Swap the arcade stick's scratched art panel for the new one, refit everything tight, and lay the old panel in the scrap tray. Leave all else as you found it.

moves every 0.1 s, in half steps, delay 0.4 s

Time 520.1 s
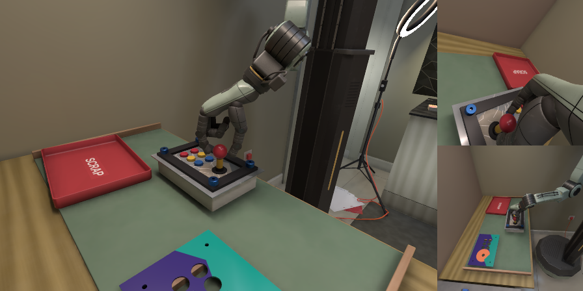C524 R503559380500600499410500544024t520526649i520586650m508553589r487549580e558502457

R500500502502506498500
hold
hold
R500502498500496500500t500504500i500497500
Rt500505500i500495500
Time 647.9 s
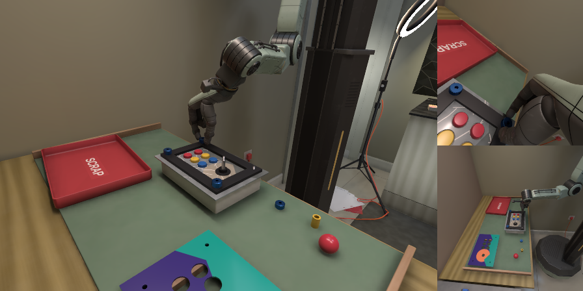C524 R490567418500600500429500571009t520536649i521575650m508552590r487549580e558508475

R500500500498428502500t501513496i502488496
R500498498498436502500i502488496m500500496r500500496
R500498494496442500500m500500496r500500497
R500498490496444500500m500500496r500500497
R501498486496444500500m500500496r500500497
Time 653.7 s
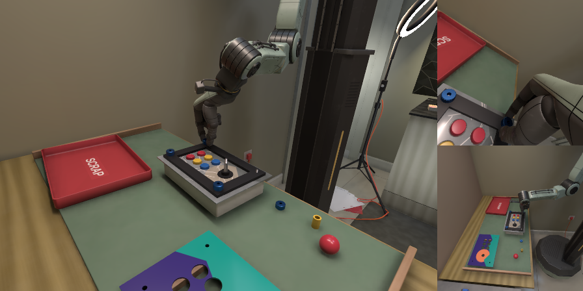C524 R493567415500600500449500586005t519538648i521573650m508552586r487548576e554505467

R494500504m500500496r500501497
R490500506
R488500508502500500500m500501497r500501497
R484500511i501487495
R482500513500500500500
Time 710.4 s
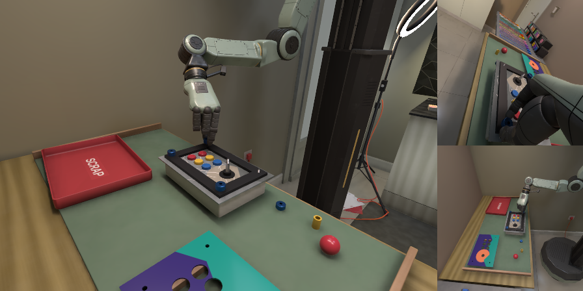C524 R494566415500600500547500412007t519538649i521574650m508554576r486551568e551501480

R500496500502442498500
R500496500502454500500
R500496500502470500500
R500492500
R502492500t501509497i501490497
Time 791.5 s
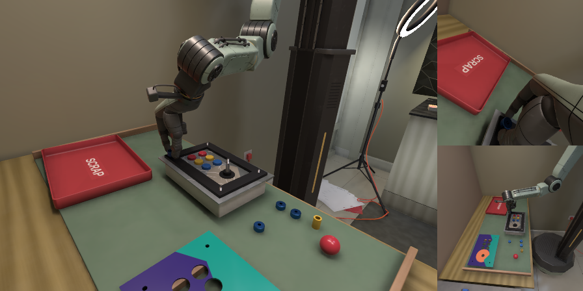C524 R471567396500600500444500583010t520534649i522574651m508552589r486549580e530501449

Rt500505498i500492498m500500499r500500499
Rt502510497i502486496m500500496r500500496
Rt502514496i503483495
Rt502514496i503484495m500500496r500500496
Rt501515496i502484495m500500496r500500497
Rm500500496r500500497
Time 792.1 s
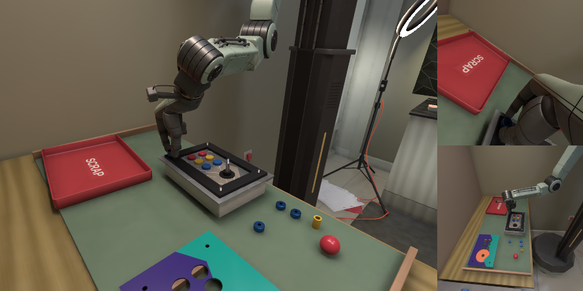C524 R471567396500600500444500583007t519537648i521575650m508552589r486549579e530501449

Rt502516495i502483494m500500496r500500497
Rm500500496r500501497
Rr500501497
Rm500500497r500501497
Rm500501497r500501497
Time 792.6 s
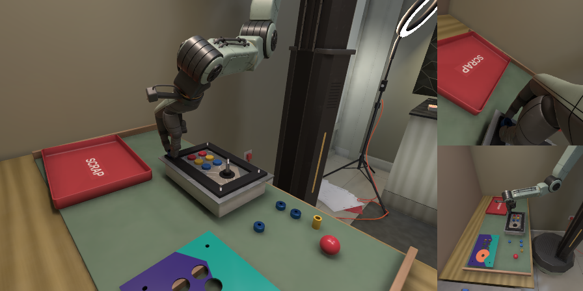C524 R471567396500600500444500583006t520538648i521573650m508553582r487549573e530500449

R502500500500494500500
R502500500500488500500
R502498502500478500500m500500499r500501499
R502498500500470500500
R502500500500460500500
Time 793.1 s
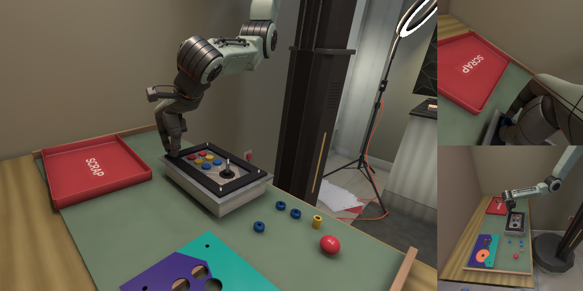C524 R471567396500600500443500582006t520539648i521573650m508553577r486550569e530501450

R502500502498450500500
R502500502498440500500t499515495
R502500500500436500500
R502500502500434502500
R502500502498432502500
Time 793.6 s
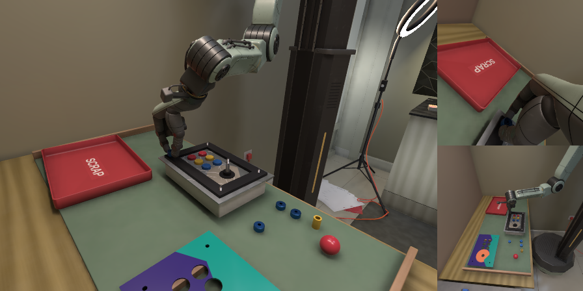C524 R471567396500600500422500563006t521539648i521573650m508554576r486551567e535505459

R502500502498432500500
R502500502498434500500
R502500502498436500500
R502500502500440500500
R500500502500444500500
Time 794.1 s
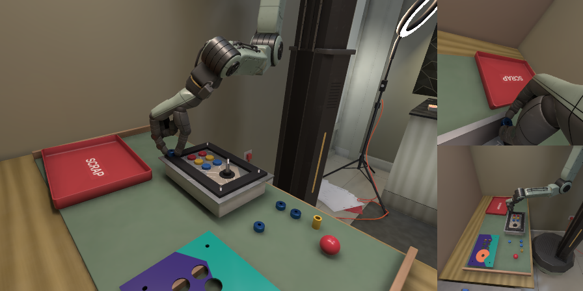C524 R471567396500600500400500506006t520539648i521573650m508554576r486551567e542509476

R500500502498446500500
R500500502498448500500
R500500502498448500500
R500500502498448500500
R500500502500450500500
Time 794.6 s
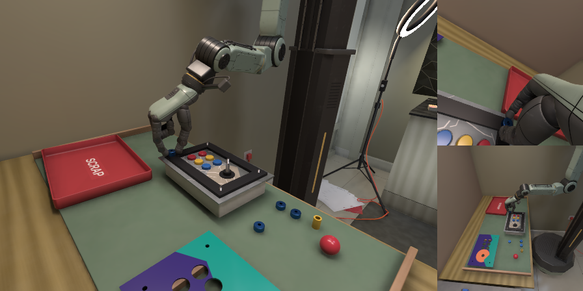C524 R471567395500600501413500450006t520538648i521573650m508554576r486551567e546510484

R500500502500450498500
R500500502500446498500
R500500502500444500500
R498500502500442500500
R498500502500438498500
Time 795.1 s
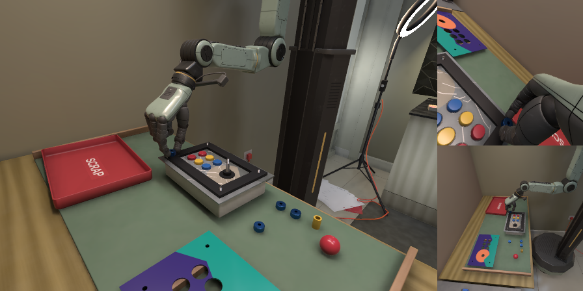C524 R471567396500600500451500413006t520539648i521573650m508554576r486551567e544510484

R498500500500436498500
R498500500500434498500
R498500500500432498500
R498500500502432498500
R498500500502432500500
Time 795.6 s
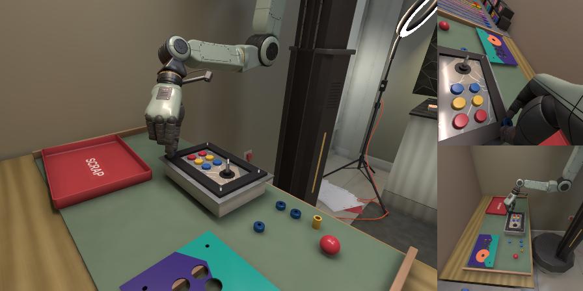C524 R471567396499600500500500400006t520538648i521573650m508554576r486551567e534508477

R498500500500432500500
R498500500500434498500
R498500500502434498500
R498500498502432500500
R498500498502432500500
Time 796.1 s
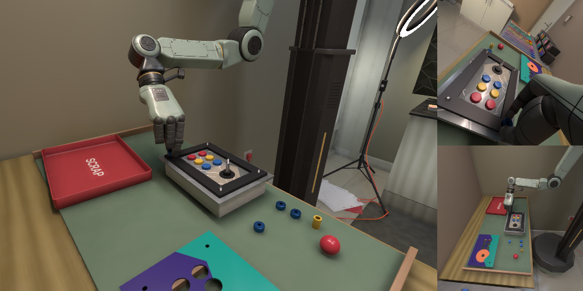C524 R471567396499600500561500421006t520538648i521573650m508554576r486551567e517502466

R500500498502438500500
R500500498500452498500
R500500498500466498500
hold
hold
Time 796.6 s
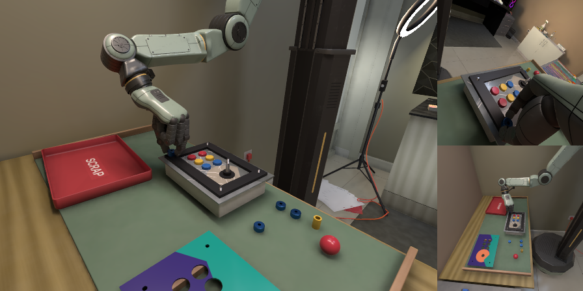C524 R471567396500600500596500472006t520538648i521573650m508554576r486551567e505493452

Rt499513497i502487496
R500500498500504500500t500505499i501495499
R500500498500512500500t500499500i500501500
R500502498500524500500
R500502500502542500500t500499500
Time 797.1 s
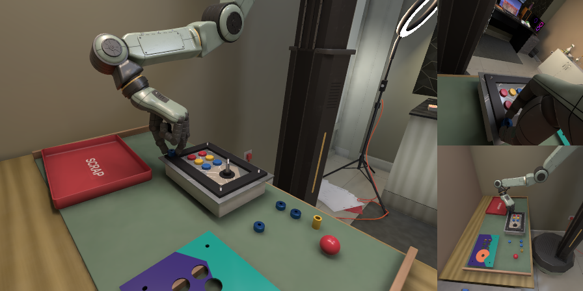C524 R471567396500600500600500492006t520538648i521572649m508554576r486551567e503490448

R498500500500560500500i500501500
R500500502500578500500t500499500i499502500
R500500502500588502500
R502500502498590502500
R502500500498588500500
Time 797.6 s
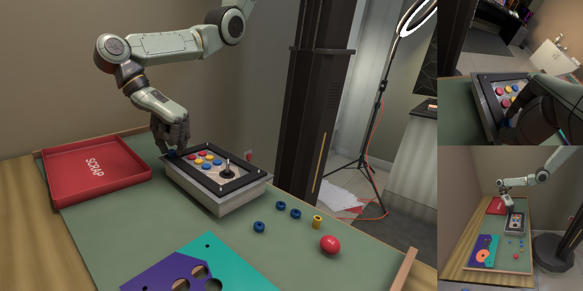C524 R471567396500600500592500461010t520536648i521575650m508554576r486551567e507495455

R500502500498584500500t500499500i500501500m500499505r500498504
R500502500500578502500i500502500r500497507
R500500500500572502500m500499509r500497508
R500500500498568502500m500500507r500499507
R500502502498564502500r500500505
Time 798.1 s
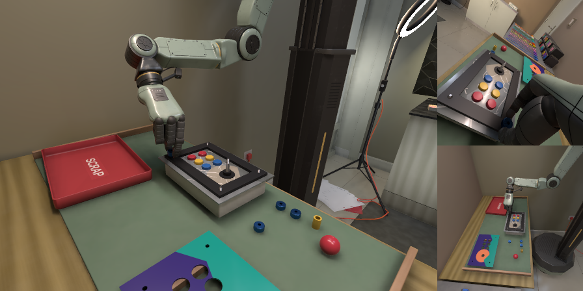C524 R471567396501600500532500405011t520535648i521577650m508553577r486551568e526506472

R502500500500556502500m500500503r500500504
R500500500500552502500m500500503
R500500500500552502500
R500502500500552502500m500500502
R500502500500550500500
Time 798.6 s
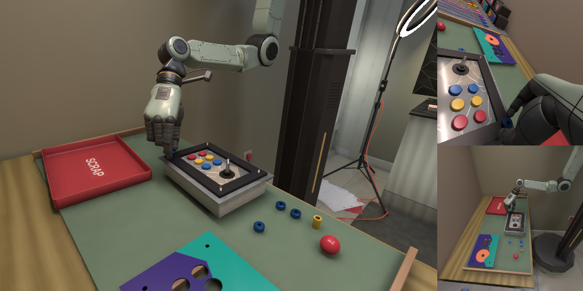C524 R471567396501600500474500403012t520534648i521579650m508552586r487548578e541510482

R502500500500550500500
R500498498500550502500
R500500500500550500500
R500502500502552500500
R500500498502554500500
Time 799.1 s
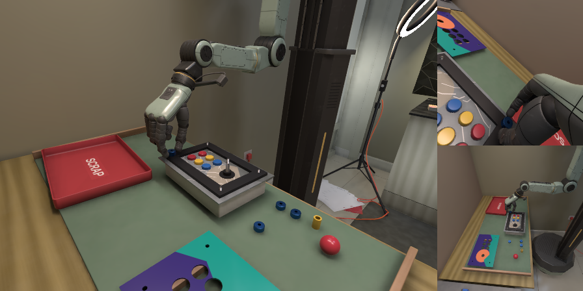C524 R471567396500600500428500431012t520534648i521579650m508552589r487548580e546510485

R500500498500554500500
R500502500500556500500
R500500500500562500500
R500500500502568500500
R500500498502572500500
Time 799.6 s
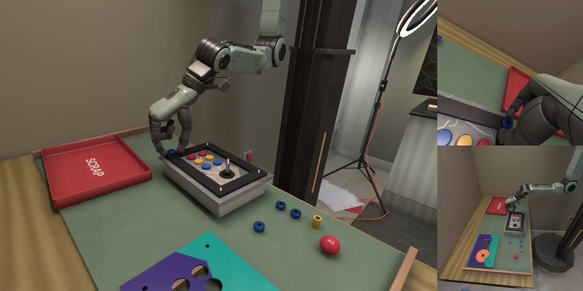C524 R471567396500600500405500470012t520534648i521579650m508552589r487548580e545510481

R500500498500576498500
R500500498500582498500
R500500498502580498500
R500498500502572498500
R500498500502554498500
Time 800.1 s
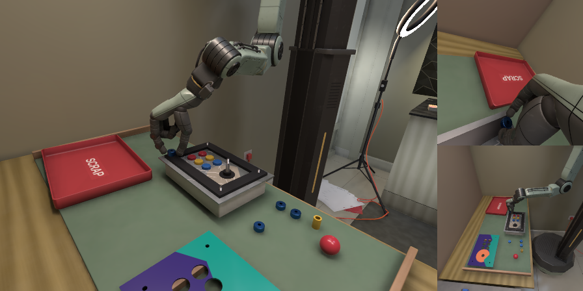C524 R471567396499600499406500533012t520534648i521579650m508552589r487548580e538507466

R500500500502526498500
hold
hold
hold
Rt500502500i500498500
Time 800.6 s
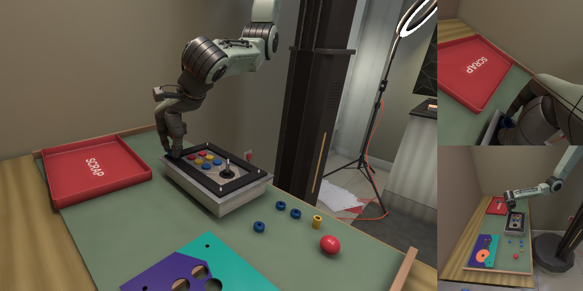C524 R471567396499600500443500582012t520534648i521579650m508552589r487548580e530501450

R500500500t499504500i500496500
R500500500500498500500
R502500502500494500500t499504500i500496500
R502500502500490500500t500499500i500498500
R500500502500488500500t501503499i501496499r500500499
